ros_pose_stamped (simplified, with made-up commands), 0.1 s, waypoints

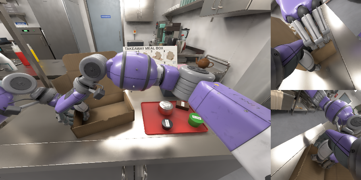R 453 134 988, 9 3 -100, -11 99 2, 34, tips 15 22 124, 21 71 125, 4 72 125, -13 72 121. L 514 167 928, 0 0 -100, -10 99 0, 36, tips 15 -22 124, 21 -72 126, 4 -72 126, -12 -73 122. Base. Head -14 34. Camera 187 -22 1273, 80 -20 -56, -25 -97 0
right_pose: {position: {x: 0.4528, y: 0.1341, z: 0.9880}, orientation: {x: -0.052, y: 0.998, z: 0.014, w: 0.044}}
right_gripper: {position: 0.0345}
right_thumb: {thumb_x: 0.0149, thumb_y: 0.0220, thumb_z: 0.1243}
right_index: {index_x: 0.0209, index_y: 0.0711, index_z: 0.1251}
right_middle: {middle_x: 0.0038, middle_y: 0.0719, middle_z: 0.1254}
right_ring: {ring_x: -0.0128, ring_y: 0.0723, ring_z: 0.1215}
left_pose: {position: {x: 0.5141, y: 0.1674, z: 0.9283}, orientation: {x: -0.052, y: 0.999, z: 0.002, w: 0.000}}
left_gripper: {position: 0.0356}
left_thumb: {thumb_x: 0.0152, thumb_y: -0.0216, thumb_z: 0.1244}
left_index: {index_x: 0.0214, index_y: -0.0723, index_z: 0.1258}
left_middle: {middle_x: 0.0037, middle_y: -0.0721, middle_z: 0.1255}
left_ring: {ring_x: -0.0123, ring_y: -0.0727, ring_z: 0.1216}
base: {forward: 0.0000, left: 0.0000, turn_left: 0.000}
head: {pan: -0.249, tilt: 0.599}

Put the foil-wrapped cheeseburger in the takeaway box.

right_pose: {position: {x: 0.4540, y: 0.1317, z: 0.9787}, orientation: {x: -0.053, y: 0.998, z: 0.002, w: 0.043}}
right_gripper: {position: 0.0359}
right_thumb: {thumb_x: 0.0150, thumb_y: 0.0218, thumb_z: 0.1243}
right_index: {index_x: 0.0219, index_y: 0.0748, index_z: 0.1262}
right_middle: {middle_x: 0.0038, middle_y: 0.0717, middle_z: 0.1251}
right_ring: {ring_x: -0.0129, ring_y: 0.0728, ring_z: 0.1215}
left_pose: {position: {x: 0.5238, y: 0.1650, z: 0.9583}, orientation: {x: -0.047, y: 0.999, z: 0.005, w: 0.001}}
left_gripper: {position: 0.0347}
left_thumb: {thumb_x: 0.0153, thumb_y: -0.0213, thumb_z: 0.1244}
left_index: {index_x: 0.0214, index_y: -0.0724, index_z: 0.1258}
left_middle: {middle_x: 0.0037, middle_y: -0.0722, middle_z: 0.1255}
left_ring: {ring_x: -0.0122, ring_y: -0.0736, ring_z: 0.1216}
base: {forward: -0.0001, left: 0.0002, turn_left: 0.001}
head: {pan: -0.241, tilt: 0.600}
